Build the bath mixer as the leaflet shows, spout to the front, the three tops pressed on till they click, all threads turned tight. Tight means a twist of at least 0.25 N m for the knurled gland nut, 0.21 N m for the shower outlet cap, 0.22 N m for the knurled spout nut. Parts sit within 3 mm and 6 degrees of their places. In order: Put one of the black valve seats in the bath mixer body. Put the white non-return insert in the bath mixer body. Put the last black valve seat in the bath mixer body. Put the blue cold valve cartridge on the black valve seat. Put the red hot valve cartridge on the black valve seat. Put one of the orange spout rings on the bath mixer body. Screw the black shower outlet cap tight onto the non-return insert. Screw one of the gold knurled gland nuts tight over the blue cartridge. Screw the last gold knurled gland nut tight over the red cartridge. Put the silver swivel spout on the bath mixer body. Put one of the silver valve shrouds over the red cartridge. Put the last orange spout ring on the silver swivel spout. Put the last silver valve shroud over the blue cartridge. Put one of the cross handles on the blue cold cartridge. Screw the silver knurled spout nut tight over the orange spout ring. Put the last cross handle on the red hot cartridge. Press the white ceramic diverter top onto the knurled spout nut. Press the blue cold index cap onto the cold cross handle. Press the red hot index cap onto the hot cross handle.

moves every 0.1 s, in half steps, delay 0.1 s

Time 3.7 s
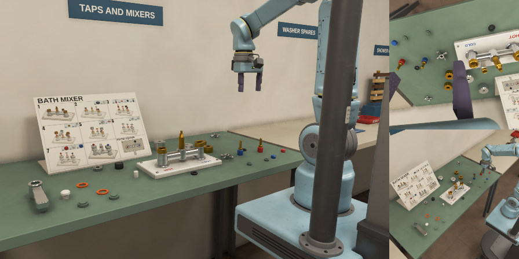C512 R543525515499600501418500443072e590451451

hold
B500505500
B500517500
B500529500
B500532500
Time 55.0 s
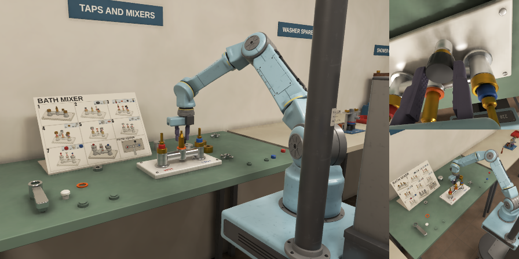C512 R494579558499600501588500547032e557491520

R500502494500542498500
R503502487500586498500
R500502485500602500500
R498502484500602500500e485486481
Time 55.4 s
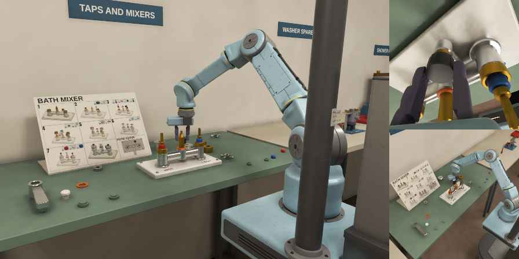C512 R494579556499600501600501498032e554488517

R496502484500604500500
R493502487498604500500
R491502488498604500500
R487502491500606500500
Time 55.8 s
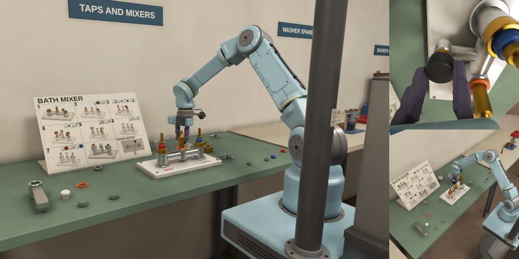C512 R493579554499600501570501429032e550485513

R485502491500610498500
R484502494500612500500
R483502498500614500500
R484502502498614500500
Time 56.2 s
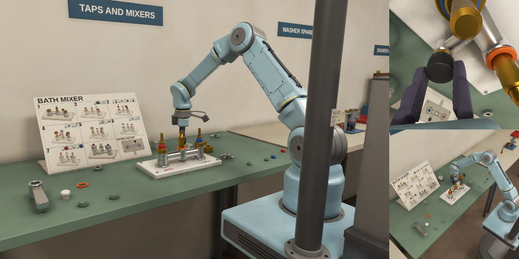C512 R490579552499600501494501400032e542484507

R485502506498614500500
R485502508498614500500
R488502511498614500500
R491502513498614500500
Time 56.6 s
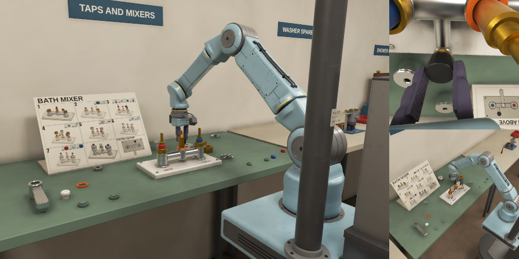C512 R487579554499600501420500439032e534485503

R493502514498614500500
R498502515498614500500
R500502515500614500500
R504502516500614500500
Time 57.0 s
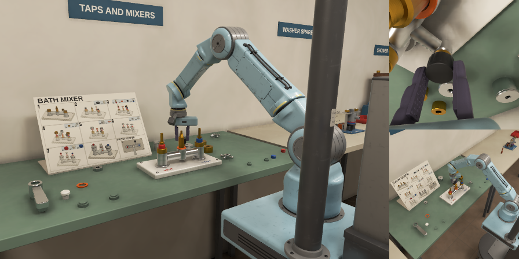C512 R486579557500600501402500521032e527487499

R507502513500612500500
R509502512500614500500
R513502509500614500500
R514502507500614500500
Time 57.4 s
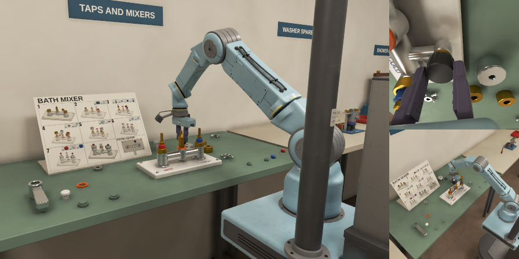C512 R488579560500600501451499587032e522489496

R515502502500614500500
R515502500500612500500e479506481
R516502496500612500500
R513502495500612500500
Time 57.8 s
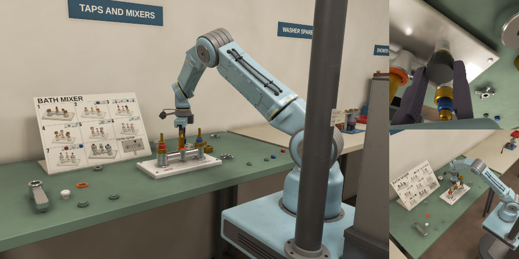C512 R491579560500600501534499594032e516491491

R512502491500612500500
R510502489500614500500
R507502486500616500500
R504502484500614500500
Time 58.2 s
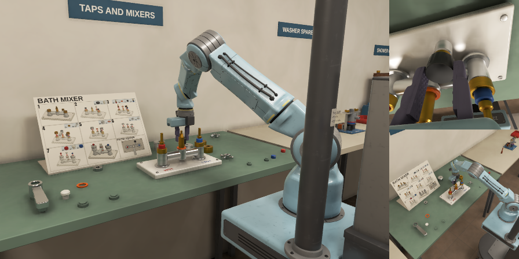C512 R494579558500600501593500536031e509494484

R501502487500596500500
R500502492500554500500
R500502498
hold
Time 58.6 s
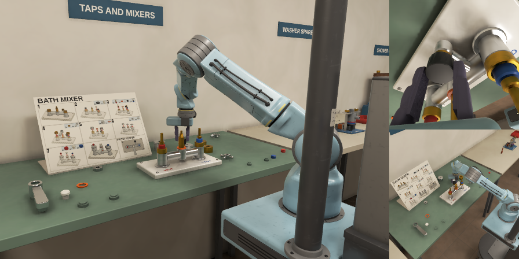C512 R494579556500600501600500492031e504497480

hold
R500502500500498500510
R500502500500500500507
hold
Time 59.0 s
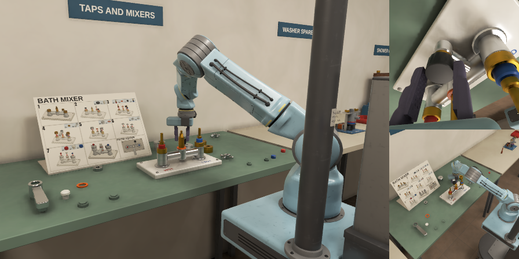C512 R494579556500600501600500492039e504497480

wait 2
R502500500
R505500503500486500500e496506499
R504500507500454500500
R499500513500428500500
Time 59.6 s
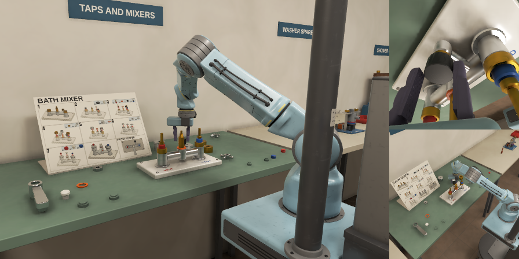C512 R494579556500600501600500500039e505498481

R498498515500410500500
R493500514500396500500
R489500513500388500500
R487500514500386500500
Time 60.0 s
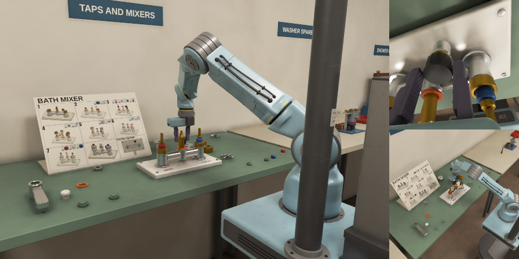C512 R493579559500600501576499565039e512493487

R484500510500388500500
R483500506498388500500
R482500501500388500500
R481500499500386500500
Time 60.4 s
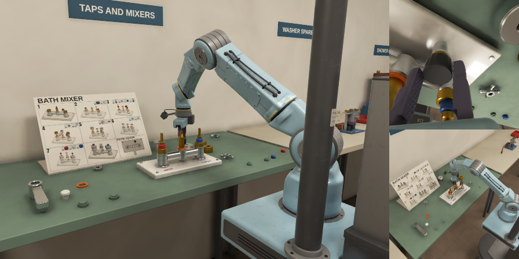C512 R490579561500600501501499600039e518491493

R483500492500388500500
R485500491500388500500
R486500487500388500500
R488500485500388500500
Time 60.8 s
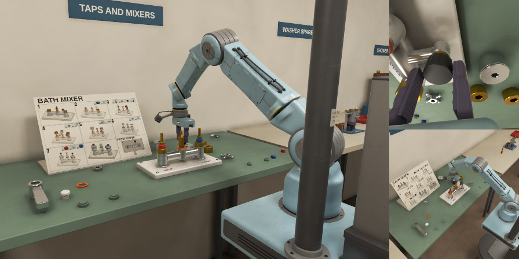C512 R487579559500600501425499566039e523489497

R494500483500388500500
R498500482500388500500
R501500481500388500500
R506500482500388500500
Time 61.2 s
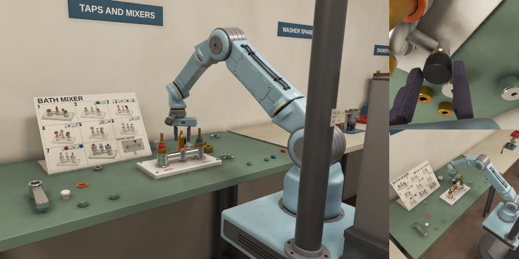C512 R485579556499600501401499488039e530486500

R508500483500388500500
R511500487500386500500
R514500488500388500500
R516500492500388500500
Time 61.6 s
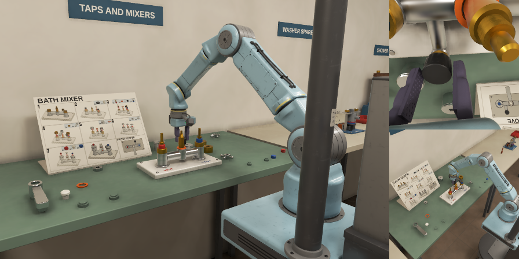C512 R487579553499600501444500417039e537484504

R517500496500388500500
R518500499500388500500
R517500504500390500500
R516500506500392500500
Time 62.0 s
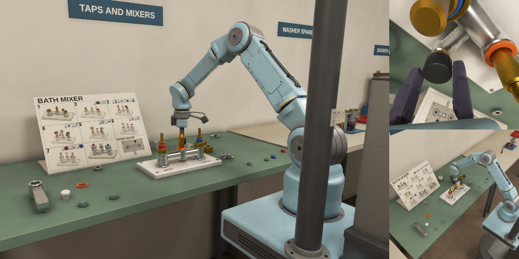C512 R491579552500600501525501403039e545484509

R515500509500392500500
R513500511500392500500
R510500514500394500500
R506500517498396500500
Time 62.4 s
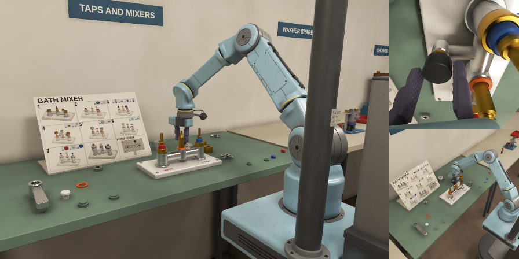C512 R494579554500600501587501451039e551486514

R502500518498396500500
R498502515500398502500e524524531
R495500514500404502500e525526533
R496500509500440500500e516520523
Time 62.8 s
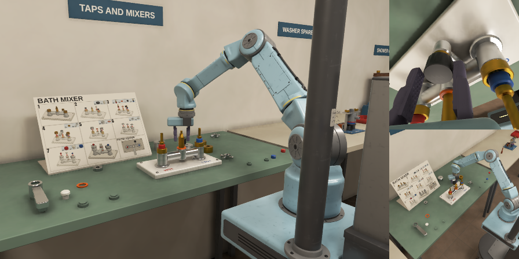C512 R494579557499600501596500526039e557491521

hold
R498500499500498500500
hold
R500500500500500500461
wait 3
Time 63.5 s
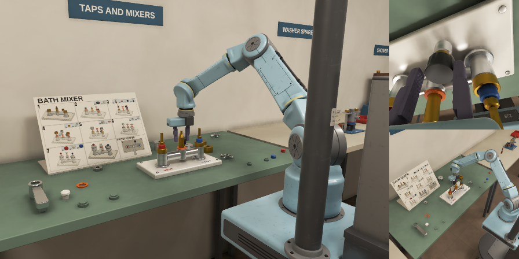C512 R494579558500600501590500543039e557492522

hold
hold
hold
hold
